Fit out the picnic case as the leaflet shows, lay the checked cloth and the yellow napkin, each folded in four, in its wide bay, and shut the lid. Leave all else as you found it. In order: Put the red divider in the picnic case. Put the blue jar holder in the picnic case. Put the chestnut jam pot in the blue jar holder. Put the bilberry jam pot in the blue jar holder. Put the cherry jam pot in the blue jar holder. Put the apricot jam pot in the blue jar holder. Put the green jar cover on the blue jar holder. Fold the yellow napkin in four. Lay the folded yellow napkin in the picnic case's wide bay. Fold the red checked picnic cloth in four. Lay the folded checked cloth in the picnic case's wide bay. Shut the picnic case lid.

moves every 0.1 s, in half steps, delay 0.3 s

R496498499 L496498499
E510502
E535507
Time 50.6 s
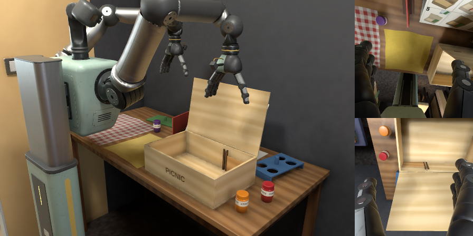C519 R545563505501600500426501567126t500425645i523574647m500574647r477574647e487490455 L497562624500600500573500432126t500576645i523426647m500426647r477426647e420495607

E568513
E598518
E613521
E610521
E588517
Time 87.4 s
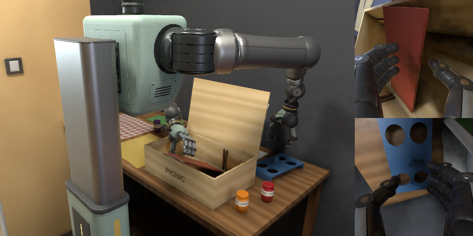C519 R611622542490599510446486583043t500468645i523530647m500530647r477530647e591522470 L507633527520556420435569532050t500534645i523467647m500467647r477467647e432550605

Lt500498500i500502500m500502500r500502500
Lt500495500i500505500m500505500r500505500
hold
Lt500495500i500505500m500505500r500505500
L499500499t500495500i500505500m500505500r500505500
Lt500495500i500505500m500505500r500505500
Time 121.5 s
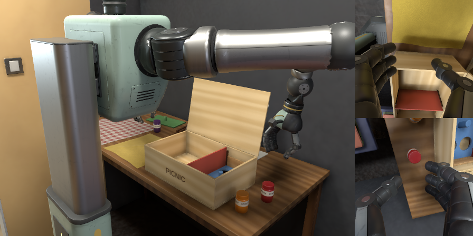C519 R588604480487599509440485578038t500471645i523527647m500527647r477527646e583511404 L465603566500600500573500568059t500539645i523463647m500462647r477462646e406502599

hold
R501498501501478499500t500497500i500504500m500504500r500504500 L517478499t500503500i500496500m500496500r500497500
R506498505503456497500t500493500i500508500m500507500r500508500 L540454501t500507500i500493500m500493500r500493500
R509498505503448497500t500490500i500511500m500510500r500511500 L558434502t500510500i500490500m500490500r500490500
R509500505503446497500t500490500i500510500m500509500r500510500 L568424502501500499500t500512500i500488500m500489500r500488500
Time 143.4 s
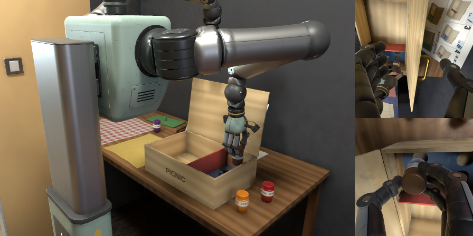C519 R558620508512599512428517433038t500473645i523516646m500529646r477518646e584513446 L536549564501600502574498568089t500555645i523447647m500448647r477447646e460463569

R500516503497500503500
R502536507496500507500
R500540503497500506500
R500532500
R499524499e496510510
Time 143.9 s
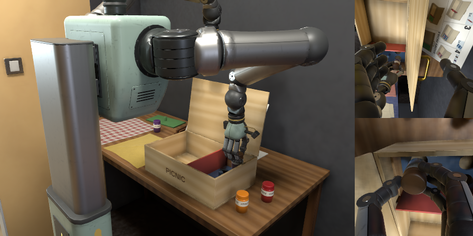C519 R558625509510599510428514433038t500473645i523516646m500529646r477518646e584517447 L536549564501600502574498568089t500555645i523447647m500448647r477447646e460463569

R497518497e498506509
R497516500
R497514500
R497508500
hold
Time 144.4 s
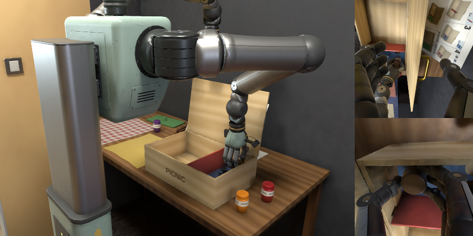C519 R558632509509599510427513433038t500473645i523516646m500529646r477518646e584520449 L536549564501600502574498568089t500555645i523447647m500448647r477447646e460464569

R499498499
hold
hold
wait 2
R500498500
hold
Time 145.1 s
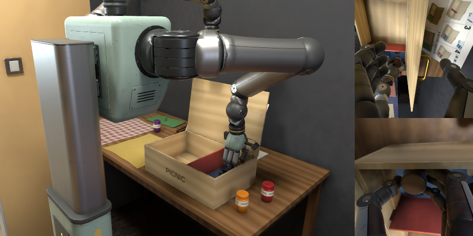C519 R558633509509599510427513433038t500473645i523516646m500529646r477518646e584521449 L536549564501600502574498568089t500555645i523447647m500448647r477447646e460464569

R499498499
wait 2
R496508499
R496518499
R497522497
R499520499499500501500t500508498i500496499m500495499r500494498
R499514501499500501500t500503500i500498500m500498500r500498500
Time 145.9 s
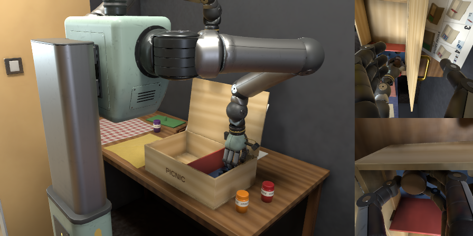C519 R558636509509599510427513433038t500473645i523516646m500529646r477518646e584523450 L536549564501600502574498568089t500555645i523447647m500448647r477447646e460464569

R499504501t500499500i500501500m500501500r500501500
hold
Rt500499500i500501500m500501500r500501500
Rt500499500i500501500m500501500r500501500
Rt500496500i500503500m500503500r500503500
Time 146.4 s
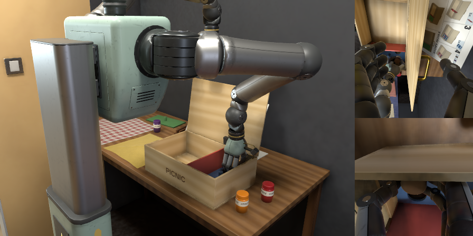C519 R558639509509599509427513432041t500472645i523517647m500530646r477519646e583525450 L536549564501600502574498568089t500555645i523447647m500448647r477447646e460464569

Rt500492500i500510500m500507500r500510500
Rt500489499i500517499m500507500r500517499
Rt500489499i500516500r500513500
Rt500490499i500509500m500501500r500507500
Rt500490499i500502500r500507501
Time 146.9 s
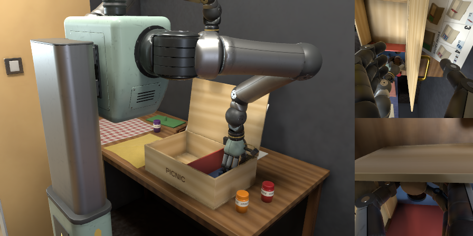C519 R557639509509599510427513432052t500467645i523528646m500537646r477528646e583525450 L536549564501600502574498568089t500555645i523447647m500448647r477447646e460464569

R503492506t500490499m500498500r500509501 L494502503t500498500i500502500m500501500r500502500
R502474504t500490499i500499500m500497500r500510501 L484514518t500494500i500505500m500505500r500506500
R500454503t500490499m500497500r500512501 L472530537t500491500i500509500m500508500r500509500
R499438504499500501500t500492500m500497500r500510501 L459542554500500497500t500489500i500511500m500511500r500511500
R497432500t500502500r500501500 L446552565501500496500i500505500m500505500r500505500
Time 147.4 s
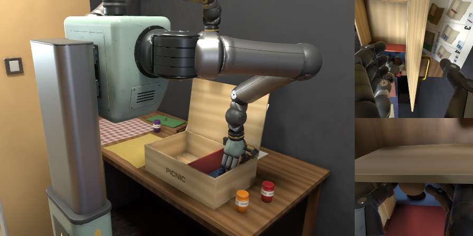C519 R558636509509599510427513433057t500461644i523533646m500536646r477532646e583524450 L534551566501600502574498568084t500552645i523450647m500450647r477450646e459464570

R496416496494500503500t500507501r500497500 L438560574503500497500t500494500i500505500m500505500r500505500e451526548
R495406485493500505500t500504501i500505500m500504500r500501500 L437564578503498497500t500505500i500501500m500501500r500501500e452528543
R494416454495502506500r500502500 L438564576504500496500t500501500i500504500m500504500r500504500e451542548
R493436418495502506500 L440564575t500502499i500502500m500502500e450558552
R492456396495500506500r500501500 L438566577504500498500t500497499i500502500m500503500r500502500
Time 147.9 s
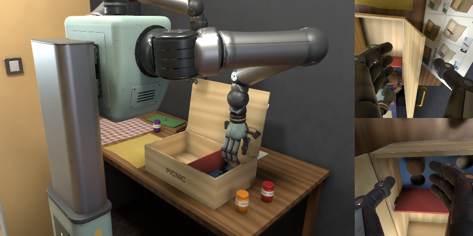C519 R557617508507600507427510432055t500461645i523533646m500534646r477536647e584512445 L521565584504600503573495568068t500544645i523458647m500458647r477458646e446471582

R492470390493500505500 L440564578t500496500e450560541
R492478396493500505500 L440564578503498497500t500498500i500502500r500501500e448562536
R491482408495500506500 L440566578504498496500t500492500i500505500m500505500r500505500e449566532
R491486424496500504500 L437568578t500498500i500501500m500501500r500501500e452562526
R493488442496500502500 L437566578504500498500t500494500i500502500m500502500r500502500e451562521
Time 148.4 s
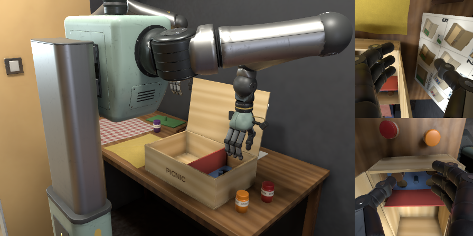C519 R556605479502600502427503432060t500460645i523538646m500538646r477538647e585506421 L504585608507600505573491568064t500543645i523461647m500461647r477461646e431486595

R496492469 L440562578506500497500t500501500i500498500m500498500r500498500e457556515
L439566579t500501500e461564513
R500500500499500501500 L439564579503500497500
L439568579503500497500
L441564576504500496500
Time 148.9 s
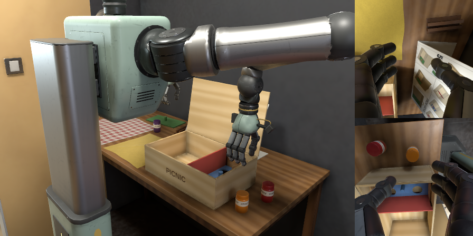C519 R555603469501600500427501432060t500460645i523538646m500538646r477538647e583506407 L490601627509599508573488568060t500540645i523462647m500462647r477462646e417503600

R497498497 L443560572504500496500e485546502
Re500494506 L448552566
L454544556504500498500
L464536546
L475528531
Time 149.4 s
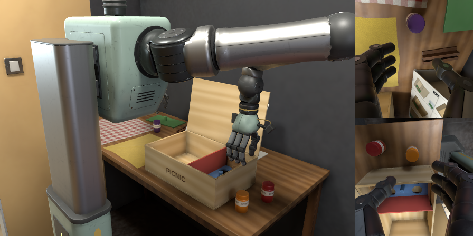C519 R555603469500600500427500432060t500460645i523538646m500538646r477538647e583506408 L474619649512599509572485568061t500541645i523461647m500461647r477461646e412515601

L488510516501500499500
L496502502
hold
hold
hold
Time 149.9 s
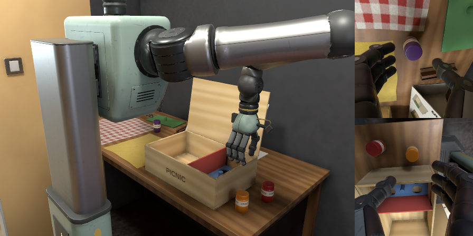C519 R555603470500600500427500432060t500460645i523538646m500538646r477538647e583506408 L469626657513599511572484567061t500541645i523461647m500461647r477461646e413518601

hold
R501500499 L501496499
R503500497 L504496496
hold
hold
hold
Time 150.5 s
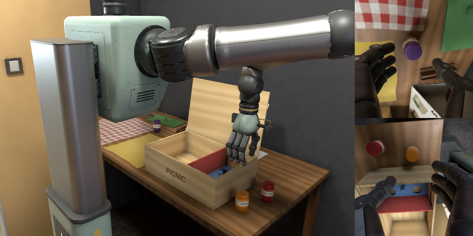C519 R555603469500600500427500432060t500460645i523538646m500538646r477538647e583506408 L469625656513599511572483567061t500541645i523461647m500461647r477461646e413518601

L508520500501500499500
L514540499
L513550498503500500500
L507546501
L501542499
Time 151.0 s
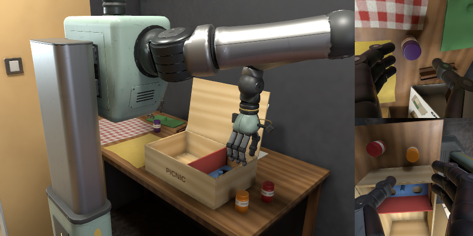C519 R555603469500600500427500432060t500460645i523538646m500538646r477538647e583506407 L471630656513599511572483567061t500541645i523461647m500461647r477461646e416521601

L500536497
L500522497
L497506497
hold
Lt500498500i500502500m500502500r500502500
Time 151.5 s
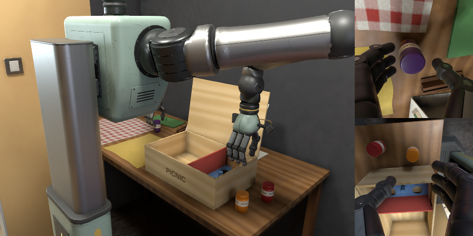C519 R555603469500600500427500432060t500460645i523538646m500538646r477538647e583506408 L472641657513598512572482567061t500541645i523461647m500461647r477461646e420527601

Lt500495500i500505500m500505500r500505500
hold
Lt500495500i500505500m500505500r500505500
Lt500495500i500505500m500505500r500505500
Lt500495500i500505500m500505500r500505500
Lt500495500i500505500m500505500r500505500
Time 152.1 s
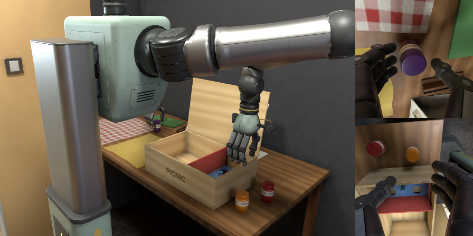C519 R555603469500600500427500432060t500460645i523538646m500538646r477538647e583506408 L472641657513598512572482567054t500537645i523465647m500465647r477465647e420527601

Lt500495500i500505500m500505500r500505500
Lt500495500i500505500m500500499r500505500
Lt500495500i500505500m500499500r500505500
Lt500495500i500505500r500505500
Lt500501500i500505500r500505500
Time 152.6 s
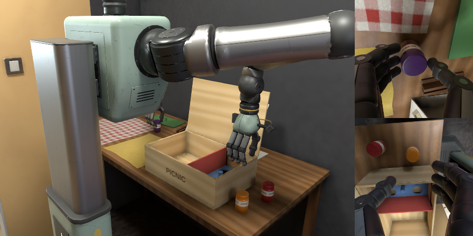C519 R555603469500600500427500432060t500460645i523538646m500538646r477538647e583506408 L472641657513598512572482567042t500530645i523472647m500471647r477473647e420527601

Lt500501500i500505500r500505500
Li500505500r500505500
Li500505500r500505500
Li500505500r500505500
Li500505500r500505500
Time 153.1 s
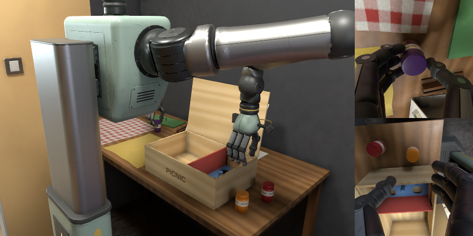C519 R555603469500600500427500432060t500460645i523538646m500538646r477538647e583506408 L472641657513598512572482567043t500529645i523479647m500469647r477479647e420527601

Li500502500r500501500
Lt500494498i500502499m500503499r500502499
Lt500489497i500504498m500506499r500504498
Lt500485496i500506498m500507499r500506498
Li500506498m500506499r500506498
Li500507498m500506499r500507498
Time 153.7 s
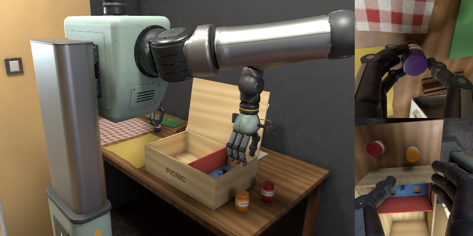C519 R555603469500600500427500432060t500460645i523538646m500538646r477538647e583506408 L472641657513598512572482567040t500529645i523483647m500471646r477483647e420527601

Lm500507499
hold
L500494497
L500468497
L500436497
R498498496 L500408494
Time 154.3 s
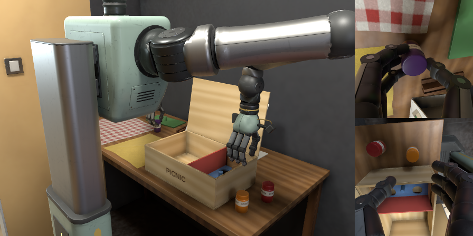C519 R555603469500600500427500432060t500460645i523538646m500538646r477538647e583506408 L472641657513598512572482567038t500527645i523483647m500471647r477483646e420527601

L499396480
L498404449
L496424418
L495444395
L493464386497500500500
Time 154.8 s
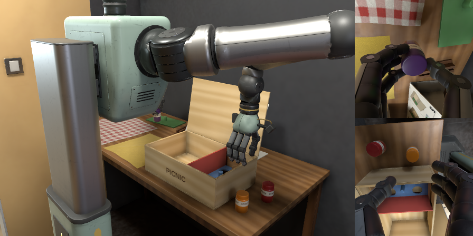C519 R555603469500600500427500432060t500460645i523538646m500538646r477538647e583506407 L472619652513598513572481567038t500527645i523484647m500471647r477483646e409515600

L494472381e461488489
L494472379
L497472378
L500472378
L509474381
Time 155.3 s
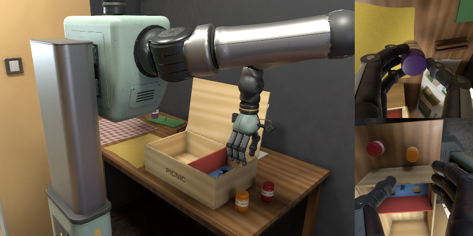C519 R555603469500600500427500432060t500460645i523538646m500538646r477538647e583506407 L470608622513598513572482567038t500527645i523484647m500471647r477483646e393511597

L521476381
L540482385e572474516
L557486393
L573490402
L582494410
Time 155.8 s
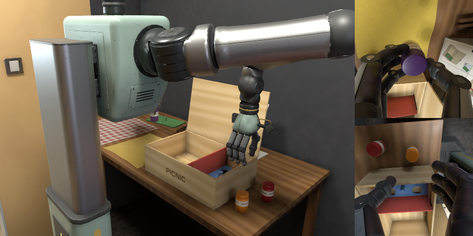C519 R555603469500600500427500432060t500460645i523538646m500538646r477538647e583506408 L474602590513598513572482567038t500527645i523484647m500471647r477483646e398508598

L587496414e646480495
L588496418e644484482
L591498418e636488472
L591498418e634482457
L590496419e626474445
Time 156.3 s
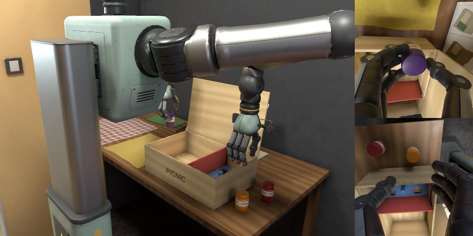C519 R555603469500600500427500432060t500460645i523538646m500538646r477538647e583506408 L497601566512599512572483567038t500527645i523484647m500471647r477483646e435502598

L590496419e616484438
L587498419e605498436
L590498419
L588496421500500497500
L585498421
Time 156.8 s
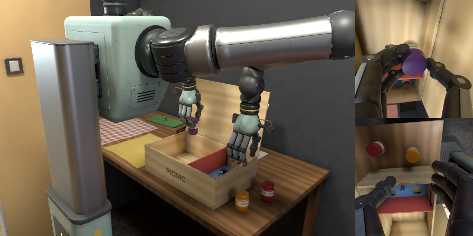C519 R555604469500600500427500432060t500460645i523538646m500538646r477538647e583506407 L522601543512599512572483567038t500527645i523484647m500471647r477483646e469498583

L586498424
L577504430
L560520443
L539538463
L519550482
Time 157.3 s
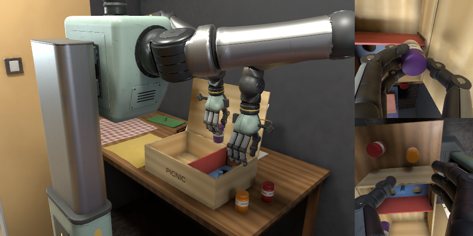C519 R556604469500600500427500432060t500460645i523538646m500538646r477538647e583506408 L546601522512599512572483567038t500527645i523484647m500471647r477483646e490502562

L505558494
L500558500
L497552500
L497528500
L496508499
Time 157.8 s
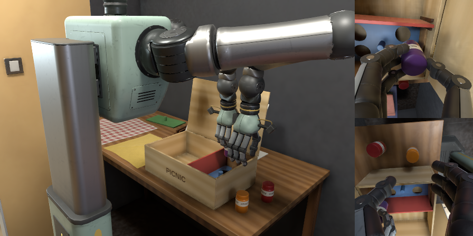C519 R555603469500600500427500432060t500460645i523538646m500538646r477538647e583506408 L552617517512599512572483567038t500527645i523484647m500471647r477483646e497512555

hold
hold
L496496502
hold
L492508500
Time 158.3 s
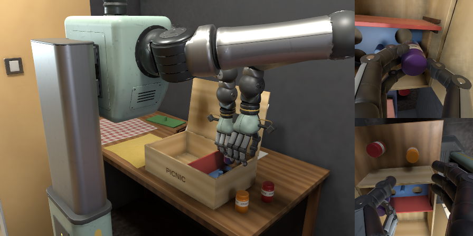C519 R555603469500600500427500432060t500460645i523538646m500538646r477538647e583506408 L552620517513599512572483567038t500527645i523484647m500471647r477483646e497515554

L480528504497500503500m500508498
L478538504
L485536502499500501500
L492530500
L496522499
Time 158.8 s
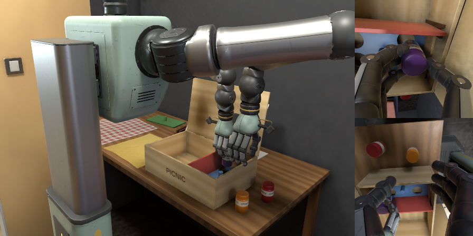C519 R555603469500600500427500432060t500460645i523538646m500538646r477538647e583506408 L549626517511599510572485568038t500527645i523484647m500471647r477483646e496518556

L497518500
L497518500
L497512500
L497504500
hold
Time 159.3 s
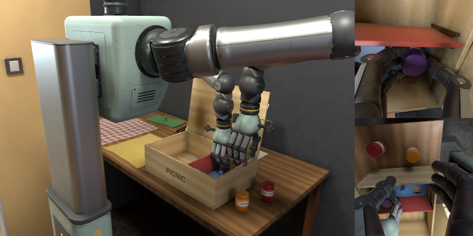C519 R555603469500600500427500432060t500460645i523538646m500538646r477538647e583506408 L549632517511599510572485568038t500527645i523484647m500471646r477483646e497523555

hold
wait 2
L494498500
L493498502
hold
Lt500489498
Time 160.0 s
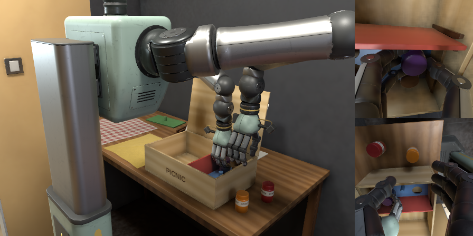C519 R555603469500600500427500432060t500460645i523538646m500538646r477538647e583506408 L549633517511599510572485568038t500527645i523484647m500471646r477483646e497524555

hold
hold
L499508499
L499518499
L499522499
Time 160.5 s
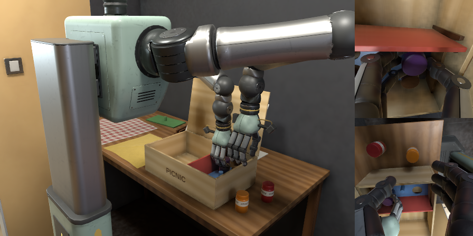C519 R555603469500600500427500432060t500460645i523538646m500538646r477538647e583506408 L549633517511599510572485568038t500528645i523484647m500472646r477484646e496524555

L500520500t500491497i500505498m500505498r500505498
L499512499t500497499i500502499m500502499r500502499
Lt500501500i500499500m500499500r500499500
hold
Lt500501500i500499500m500499500r500499500
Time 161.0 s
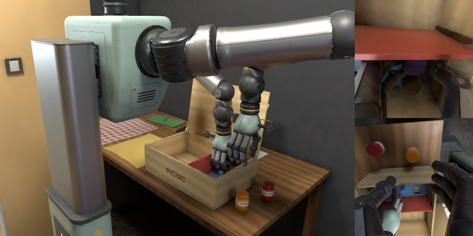C519 R555603469500600500427500432060t500460645i523538646m500538646r477538647e583506408 L549638517511599510572485568039t500528645i523484647m500471646r477484646e497527554

Lt500501500i500499500m500499500r500499500
Lt500503500i500496500m500497500r500496500
Lt500507500i500490500m500494500r500490500
Lt500508500i500483500m500492501r500484500
Lt500505500i500486500m500494500r500487500
Li500492500m500498500r500492500
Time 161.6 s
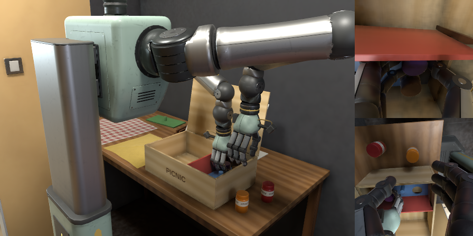C519 R555604469500600500427500432060t500460645i523538646m500538646r477538647e583506408 L549638517511599510572485568046t500531645i523479647m500468646r477479647e497527554

Lm500501500
R500502503t500499500i500502500m500501500r500501500 L497494500m500502500r500494500
R519516515497500503500 L497476500t500502499m500503500
R541532526495500506500 L496456499497500500500m500503500r500493500
R561548540492500509500 L496442499t500501500r500497500
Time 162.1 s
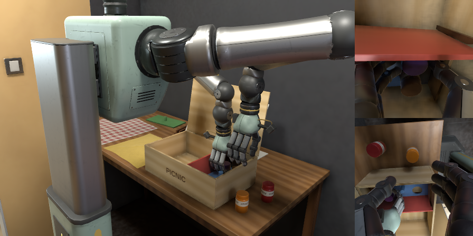C519 R556604470500600500427499432060t500460645i523538646m500538646r477538647e583506408 L549638517511599511572485568053t500535645i523466647m500464647r477470646e497527554

R572556549492500509500 L496432502499500501500t500499500r500501500
R574558549492500509500 L492416503497500503500m500501500
R569552544492500509500e506518573 L481406509497500503500t500502500i500497500m500498500r500499500e485438522
R557544536493500507500 L449422529496500504500t500504500i500495500m500496500r500496500
R540530528496500504500 L416450548496500504500i500496500
